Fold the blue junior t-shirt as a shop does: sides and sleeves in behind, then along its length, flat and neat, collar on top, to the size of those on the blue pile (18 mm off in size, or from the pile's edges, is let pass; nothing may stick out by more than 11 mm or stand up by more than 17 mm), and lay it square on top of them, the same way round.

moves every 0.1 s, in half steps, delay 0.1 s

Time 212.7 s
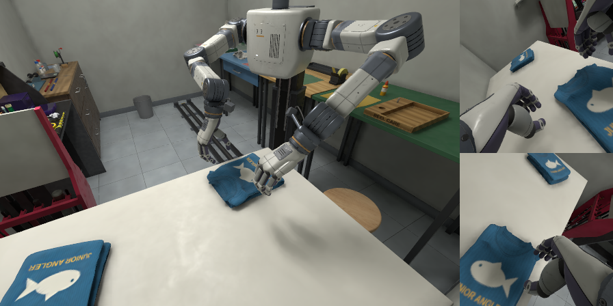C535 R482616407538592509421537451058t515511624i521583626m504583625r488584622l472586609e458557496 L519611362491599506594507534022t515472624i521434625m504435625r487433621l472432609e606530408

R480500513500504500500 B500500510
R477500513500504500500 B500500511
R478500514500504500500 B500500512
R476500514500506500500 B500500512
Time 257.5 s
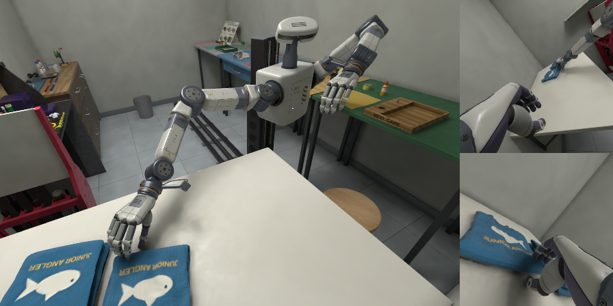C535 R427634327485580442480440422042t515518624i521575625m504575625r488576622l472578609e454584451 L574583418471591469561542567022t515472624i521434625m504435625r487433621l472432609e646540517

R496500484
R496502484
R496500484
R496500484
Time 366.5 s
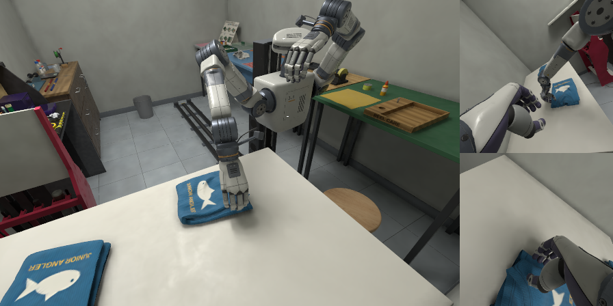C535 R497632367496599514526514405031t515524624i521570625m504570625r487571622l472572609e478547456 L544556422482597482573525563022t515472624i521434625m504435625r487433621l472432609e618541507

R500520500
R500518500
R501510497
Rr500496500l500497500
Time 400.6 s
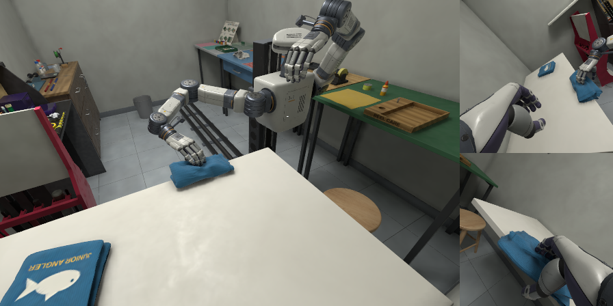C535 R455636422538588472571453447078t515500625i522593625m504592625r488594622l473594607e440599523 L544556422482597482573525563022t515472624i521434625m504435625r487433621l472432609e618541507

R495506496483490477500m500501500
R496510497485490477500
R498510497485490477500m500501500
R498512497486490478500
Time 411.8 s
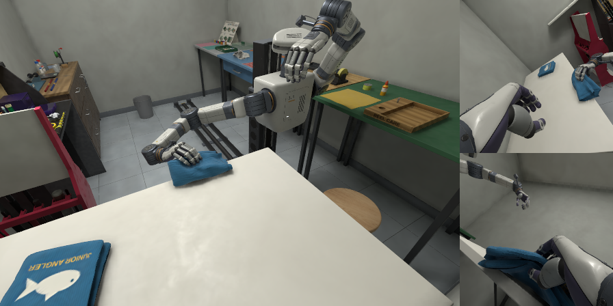C535 R458630415583538459534408484011t517535623i523561627m504560626r488556622l472554610e439632510 L544556422482597482573525563022t515472624i521434625m504435625r487433621l472432609e618541507

R504470491496506493500t502529487e502504503
R505468488496508493500i497479491e501504502
R504468486495508491500
R506468485495508491500
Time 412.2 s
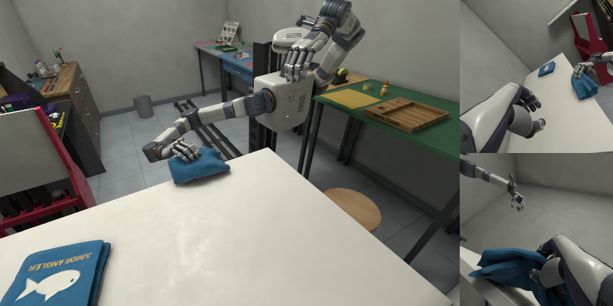C535 R459624413582534454530406485010t517535624i522561627m505559626r488556622l473553610e439632510 L544556422482597482573525563022t515472624i521434625m504435625r487433621l472432609e618541507

R505470484496506493500
R505470481496508493500i500478492
R505470481496508493500
R504472479495508491500
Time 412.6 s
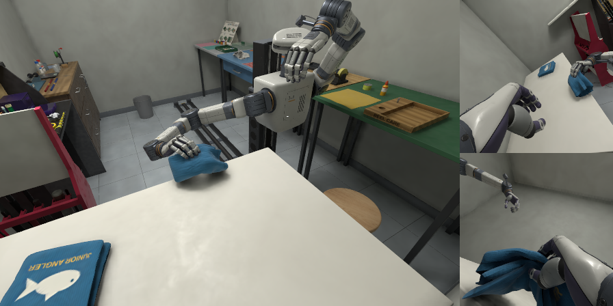C535 R460618410582529450525404486010t516535623i520561626m505559626r488556622l473553610e439632510 L544556422482597482573525563022t515472624i521434625m504435625r487433621l472432609e618541507

R503474477495506491500i500478491l500499500
R504478475496506493500t503530487
R504480475496508493500
R504482475496508493500
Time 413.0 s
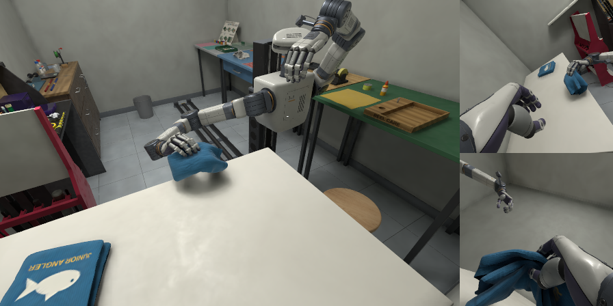C535 R460613406581523446520403488010t517535624i523560627m505559626r488556622l473553610e439633508 L544556422482597482573525563022t515472624i521434625m504435625r487433621l472432609e618541507

R504484475496506493500
R503488473497506495500
R503492473497506495500
R502494476495506496500e504516482
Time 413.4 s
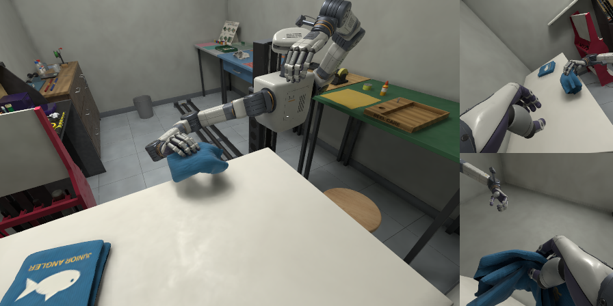C535 R461609401579519442516402489010t517535624i523560627m505559626r488556622l473552610e439634505 L544556422482597482573525563022t515472624i521434625m504435625r487433621l472432609e618541507

R502496478495506496500
R500496479497504495500
R502498483497504495500
R500498488
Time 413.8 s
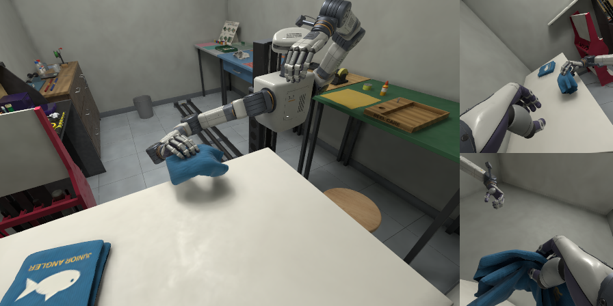C535 R461608396578516439513401491010t517535624i523560627m505559626r488556622l473552610e440637502 L544556422482597482573525563022t515472624i521434625m504435625r487433621l472432609e618541507

hold
hold
hold
hold
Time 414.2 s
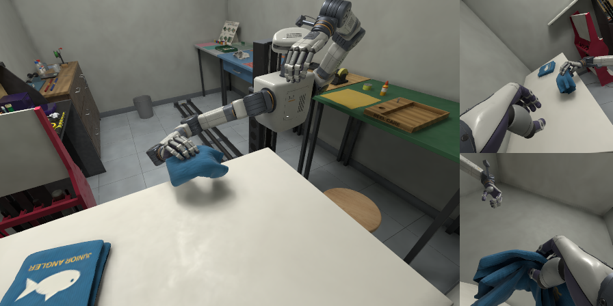C535 R461608395577514438511401492010t517535624i523560627m505559626r488556622l473552610e440637501 L544556422482597482573525563022t515472624i521434625m504435625r487433621l472432609e618541507

hold
hold
hold
hold
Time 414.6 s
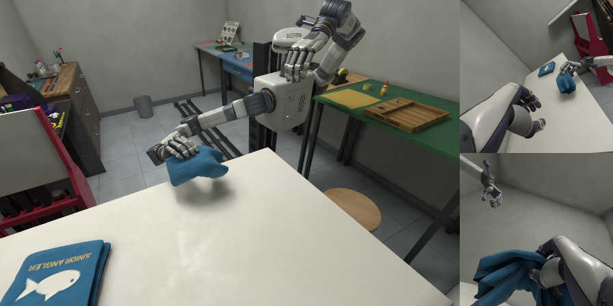C535 R461608395577514438511401492010t517535624i523560627m505559626r488556622l473552610e440637501 L544556422482597482573525563022t515472624i521434625m504435625r487433621l472432609e618541507

hold
hold
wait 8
Re490472503
Re484448509
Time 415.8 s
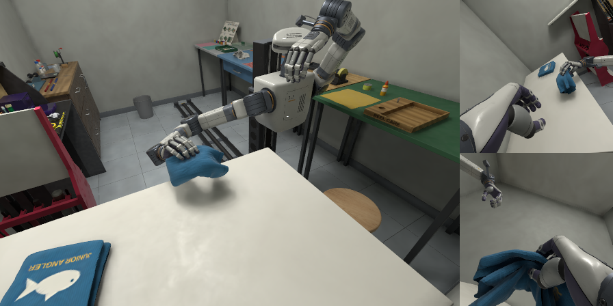C535 R461608395577514438511401492010t517535624i523560627m505559626r488556622l473552610e440637501 L544556422482597482573525563022t515472624i521434625m504435625r487433621l472432609e618541507

Re482432508
Re484430504
R502500499e487430501
Re489430497
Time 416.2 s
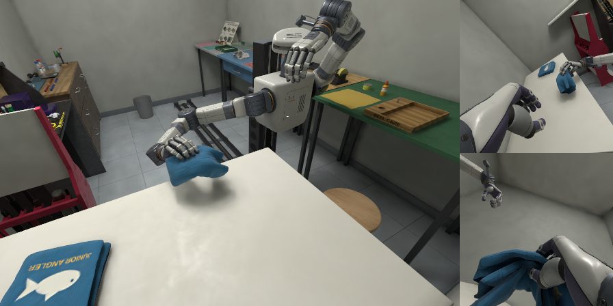C535 R461608395577514438511401492010t517535624i523560627m505559626r488556622l473552610e437626502 L544556422482597482573525563022t515472624i521434625m504435625r487433621l472432609e618541507

Re493436495
Re494432490
Re498432488 Le498498501
Re499430482
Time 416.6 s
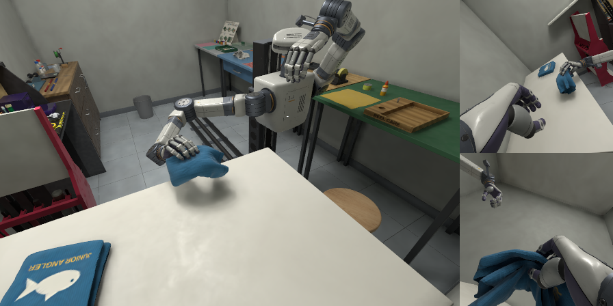C535 R461608395577514438511401492010t517535624i523560627m505559626r488556622l473552610e435614501 L544556422482597482573525563022t515472624i521434625m504435625r487433621l472432609e618541507

Re502434478
Re505430476
Re506442478
hold
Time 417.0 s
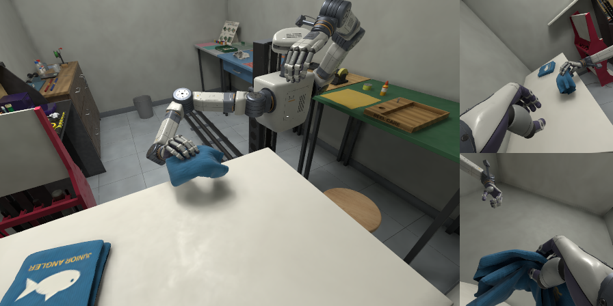C535 R461608395577514438511401492010t517535624i523560627m505559626r488556622l473552610e435600498 L544556422482597482573525563022t515472624i521434625m504435625r487433621l472432609e618541507

hold
hold
hold
R494496494500504500500
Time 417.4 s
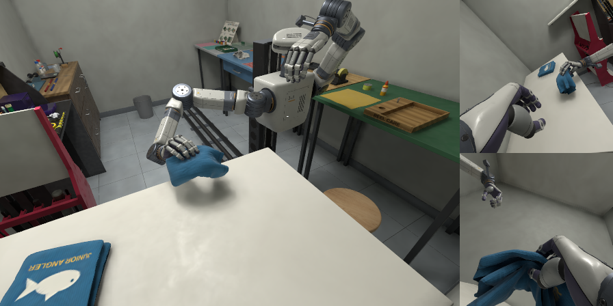C535 R461608395577514438511401492010t517535624i523560627m505559626r488556622l473552610e436596496 L544556422482597482573525563022t515472624i521434625m504435625r487433621l472432609e618541507

R490490487502510499500
R485486481502514499500
R483486477500516500500
R480486477500518500500
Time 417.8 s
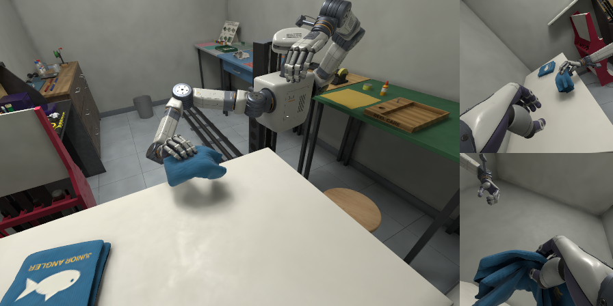C535 R460607393574514434511401490010t517535624i524560627m505559626r488556622l473552610e436596497 L544556422482597482573525563022t515472624i521434625m504435625r487433621l472432609e618541507

R479486475500520500500
R478486473500520500500
R478486469500522500500
R477488467500522500500
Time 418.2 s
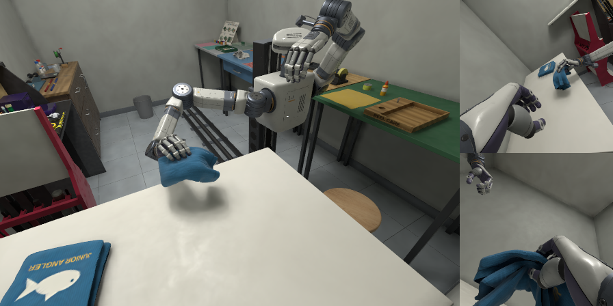C535 R456604387566515426510401489010t517535624i524560627m505559626r488556622l473552610e436596497 L544556422482597482573525563022t515472624i521434625m504435625r487433621l472432609e618541507

R474488466500524500500m500488495
R473486464499526498500
R472486463499526498500
R473488460502526499500
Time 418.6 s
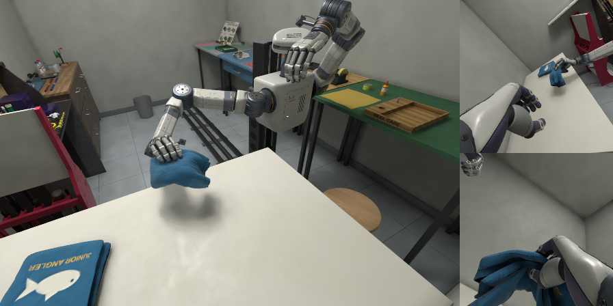C535 R450602381554515417508401488010t516535624i524560627m505559627r488556622l473552610e436597497 L544556422482597482573525563022t515472624i521434625m504435625r487433621l472432609e618541507

R470490459502528499500
R469490458500528500500
R469490458500528500500
R468490456500530500500
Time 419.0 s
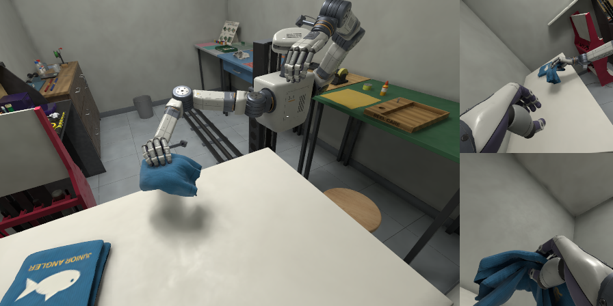C535 R445600373539515409506401486010t516535624i524560627m505559627r488556622l473552610e436599495 L544556422482597482573525563022t515472624i521434625m504435625r487433621l472432609e618541507

R468492456500530500500
R470492455500530500500
R467492454500530500500
R467492454500532500500
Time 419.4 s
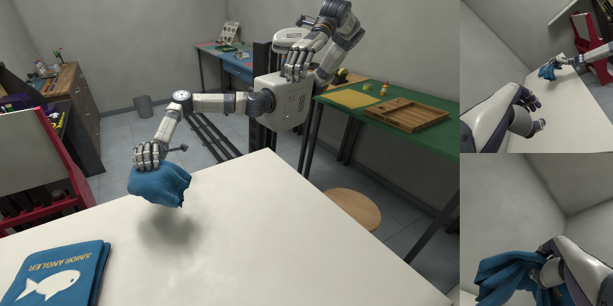C535 R438598364521516404503401485010t516535624i524560627m505559627r488556622l473552610e435603492 L544556422482597482573525563022t515472624i521434625m504435625r487433621l472432609e618541507

R467494452500532500500
R467496452500530500500
R467496452500530500500
R467498452502530499500
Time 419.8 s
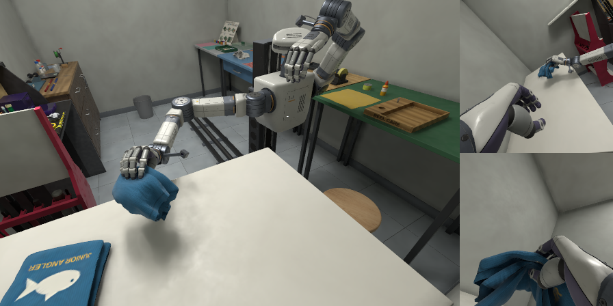C535 R431597355502516401500401484010t516535624i524559627m505559627r488556622l473552610e435609486 L544556422482597482573525563022t515472624i521434625m504435625r487433621l472432609e618541507

R469498453502530499500
R467498452500530500500
R467498452500532500500
R467500452500532500500
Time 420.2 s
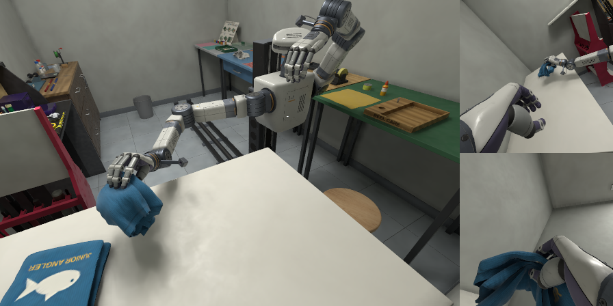C535 R424597346484517403497401484010t515535624i524559627m505559627r488556622l473552610e437613478 L544556422482597482573525563022t515472624i521434625m504435625r487433621l472432609e618541507

R467500454500530500500
R468500456500528500500
R468500456500528500500
R469502458501528502500
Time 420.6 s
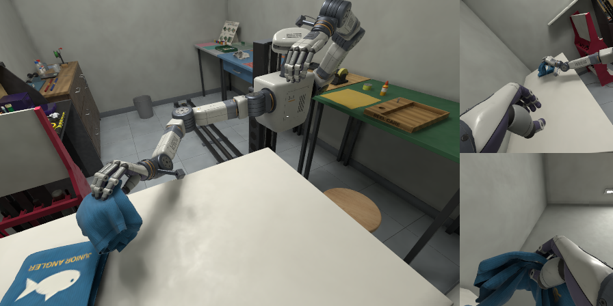C535 R417597337466517408494401484010t515534624i524559627m505559627r488556622l473552610e440612467 L544556422482597482573525563022t515472624i521434625m504435625r487433621l472432609e618541507

R469504458501528502500
R470504459500526500500
R471504461500524500500
R473504464500522500500
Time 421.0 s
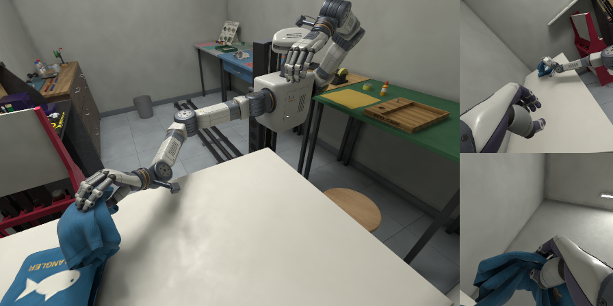C535 R411598330450517415491401485010t515534624i524559626m505559627r488556622l473552610e445611456 L544556422482597482573525563022t515472624i521434625m504435625r487433621l472432609e618541507

R473504464500520500500
R475504468
R475506471500506500500
R475506475
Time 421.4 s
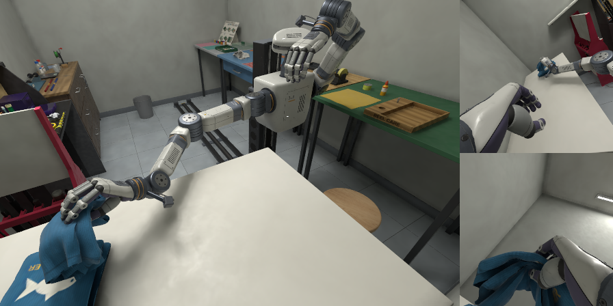C535 R405598323440517422490402486010t515534624i524559626m505559627r488556622l473552610e452610445 L544556422482597482573525563022t515472624i521434625m504435625r487433621l472432609e618541507

R475506475
R477506476
R480506481
R489502488
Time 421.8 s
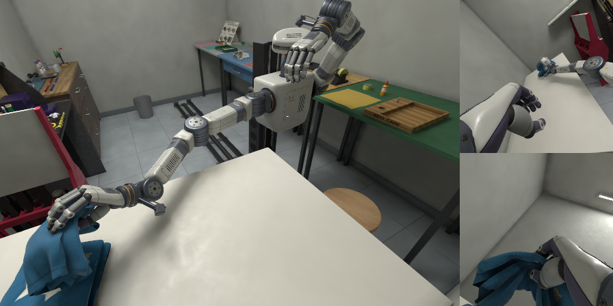C535 R400600318440517422490402486010t515534624i524559626m505559627r488556622l473552610e459610437 L544556422482597482573525563022t515472624i521434625m504435625r487433621l472432609e618541507

hold
hold
hold
hold
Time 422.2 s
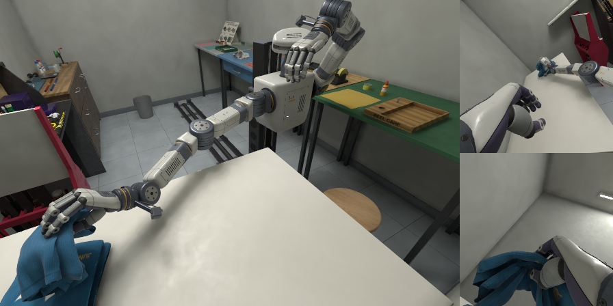C535 R399600317440517422490402486010t515534624i524559626m505559627r488556622l473552610e463611432 L544556422482597482573525563022t515472624i521434625m504435625r487433621l472432609e618541507

hold
hold
hold
hold
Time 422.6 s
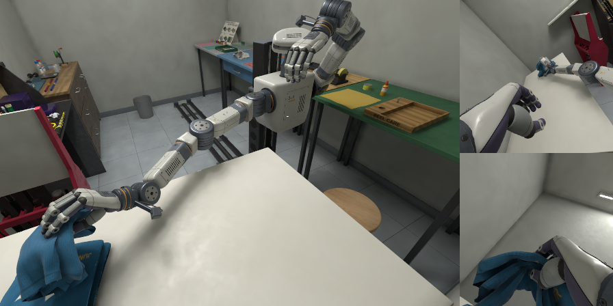C535 R399600317440517422490402486010t515534624i524559626m505559627r488556622l473552610e463611432 L544556422482597482573525563022t515472624i521434625m504435625r487433621l472432609e618541507

hold
hold
hold
hold
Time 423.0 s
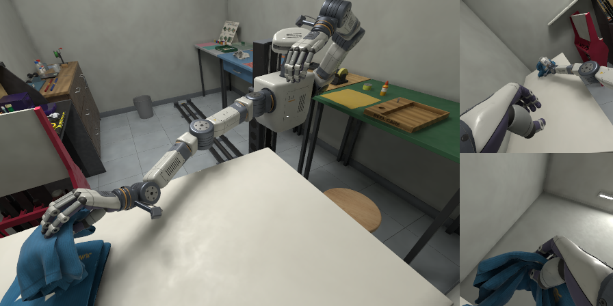C535 R399600317440517422490402486010t515534624i524559626m505559627r488556622l473552610e463611432 L544556422482597482573525563022t515472624i521434625m504435625r487433621l472432609e618541507

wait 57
R501500497502500499500
R502500495504500495500
R502498492508500493500
R502498492508502493500
R502498492508500493500
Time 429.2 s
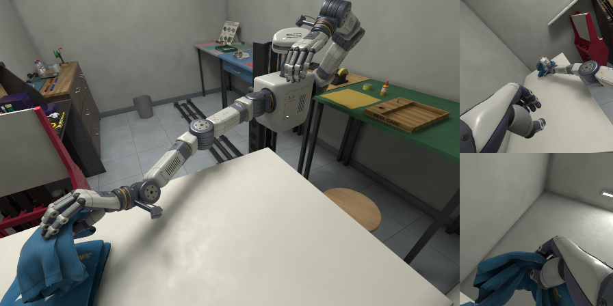C535 R399600316440521422487402483010t515534624i524559626m505559627r488556622l473552610e463610432 L544556422482597482573525563022t515472624i521434625m504435625r487433621l472432609e618541507

R504500491508500493500
R502502492508500493500
R501504493508500493500
R500506496
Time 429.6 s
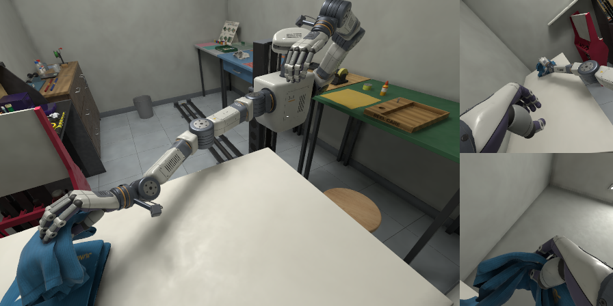C535 R400600314441528424483404478010t515534624i524559626m505559626r488556622l473552610e464609432 L544556422482597482573525563022t515472624i521434625m504435625r487433621l472432609e618541507

R500510496505500497500
R501516497i496480492
R499520498
R497518502l500499500
